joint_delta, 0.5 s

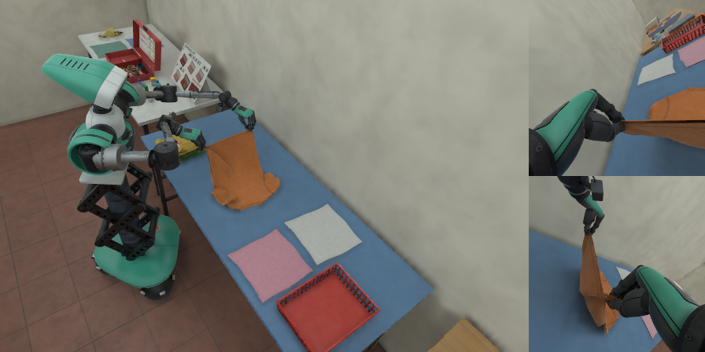R joints 99 10 -102 117 36 -101 111, 425 77 260, 37 -3 -93, 93 -6 37, 0, tips 14 39 125, 22 50 126, 4 49 126, -12 47 121, -27 49 110. L joints 64 45 -51 75 80 -43 -17, 681 226 260, 32 -19 -93, -79 49 -37, 0, tips 17 -39 125, 22 -51 126, 8 -49 125, -13 -47 122, -27 -49 109. Torso joints 307. Base. Camera 568 -1287 1395, 10 71 -70, 99 -7 7

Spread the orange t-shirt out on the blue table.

R491490499495498504501500t507541477i495476487m501486492r500500500l500500500 L487510506503516503479500t504460477i496525487m497511494r500500500l500499500
